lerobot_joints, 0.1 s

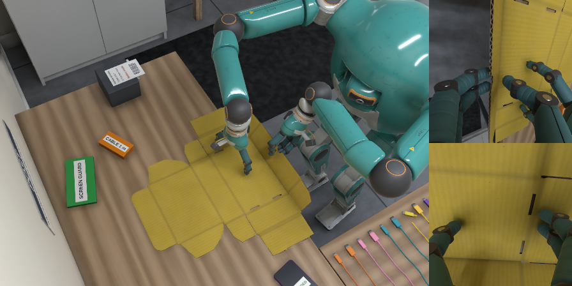R joints 105 46 -72 87 -93 89 -26, 551 -85 17, -1 0 -100, -1 -100 0, 111, tips 0 -66 144, 12 62 145, -12 62 145. L joints 113 41 -79 123 -118 89 101, 455 -9 54, 46 -6 -89, 88 -11 46, 14, tips 0 11 145, 12 -20 147, -12 -21 147. Torso joints 380. Base. Camera 1042 440 1199, -33 -43 -84, -81 59 2
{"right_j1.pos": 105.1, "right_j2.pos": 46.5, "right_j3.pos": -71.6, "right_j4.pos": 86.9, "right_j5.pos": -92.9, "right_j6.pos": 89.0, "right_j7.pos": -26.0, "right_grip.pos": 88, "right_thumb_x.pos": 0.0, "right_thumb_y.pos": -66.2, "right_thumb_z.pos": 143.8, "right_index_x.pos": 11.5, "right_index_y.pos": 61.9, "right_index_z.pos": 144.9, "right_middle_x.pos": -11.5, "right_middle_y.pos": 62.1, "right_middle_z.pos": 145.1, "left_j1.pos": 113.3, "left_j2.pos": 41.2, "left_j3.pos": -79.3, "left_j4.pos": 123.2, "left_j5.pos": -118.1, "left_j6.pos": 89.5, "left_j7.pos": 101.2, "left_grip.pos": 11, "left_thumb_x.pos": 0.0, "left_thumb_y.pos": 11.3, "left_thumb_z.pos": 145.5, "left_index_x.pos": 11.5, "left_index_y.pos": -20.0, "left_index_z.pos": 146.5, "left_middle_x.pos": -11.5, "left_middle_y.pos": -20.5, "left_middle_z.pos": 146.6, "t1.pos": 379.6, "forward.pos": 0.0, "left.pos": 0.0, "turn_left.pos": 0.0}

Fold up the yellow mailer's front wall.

{"right_j1.pos": 105.9, "right_j2.pos": 47.7, "right_j3.pos": -70.5, "right_j4.pos": 88.1, "right_j5.pos": -91.3, "right_j6.pos": 90.2, "right_j7.pos": -25.6, "right_grip.pos": 67, "right_thumb_x.pos": 0.0, "right_thumb_y.pos": -54.8, "right_thumb_z.pos": 145.5, "right_index_x.pos": 11.5, "right_index_y.pos": 45.3, "right_index_z.pos": 146.5, "right_middle_x.pos": -11.5, "right_middle_y.pos": 45.5, "right_middle_z.pos": 146.7, "left_j1.pos": 112.2, "left_j2.pos": 40.7, "left_j3.pos": -80.1, "left_j4.pos": 125.2, "left_j5.pos": -119.9, "left_j6.pos": 90.1, "left_j7.pos": 103.5, "left_grip.pos": 8, "left_thumb_x.pos": 0.0, "left_thumb_y.pos": 6.3, "left_thumb_z.pos": 145.5, "left_index_x.pos": 11.5, "left_index_y.pos": -19.1, "left_index_z.pos": 146.4, "left_middle_x.pos": -11.5, "left_middle_y.pos": -19.5, "left_middle_z.pos": 146.6, "t1.pos": 379.3, "forward.pos": 0.0, "left.pos": 0.0, "turn_left.pos": 0.0}
